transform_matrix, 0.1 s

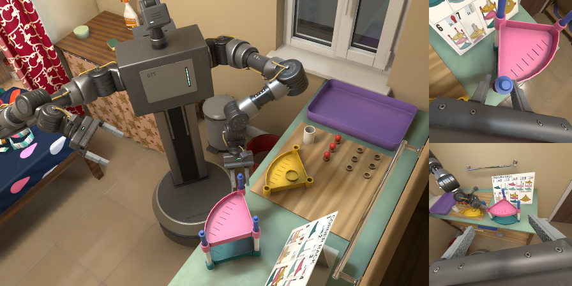R 488 -248 530, 42 74 -53, 87 -49 0, 110. L 552 154 224, 54 -11 -84, -21 -98 0, 40. Base. Camera 1391 -64 1444, -66 11 -75, 27 96 -10
right matrix: 0.263 0.870 0.417 0.488 0.463 -0.493 0.737 -0.248 0.847 -0.001 -0.532 0.530; gripper: 0.110
left matrix: 0.817 -0.209 0.538 0.552 -0.175 -0.978 -0.114 0.154 0.550 -0.001 -0.835 0.224; gripper: 0.040
base: 0.000 0.000 0.000

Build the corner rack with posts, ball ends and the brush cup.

right matrix: 0.263 0.870 0.417 0.488 0.463 -0.493 0.737 -0.248 0.846 -0.001 -0.533 0.530
left matrix: 0.817 -0.209 0.537 0.553 -0.176 -0.978 -0.114 0.154 0.549 -0.001 -0.836 0.224
